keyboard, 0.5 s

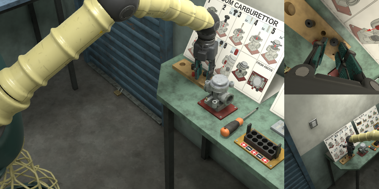R 192 1006 1282, -1 100 0, 90 0 -43, 32. Camera 1051, -3 65 76, 100 5 0

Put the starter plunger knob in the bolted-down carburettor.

> r14 s1 x32
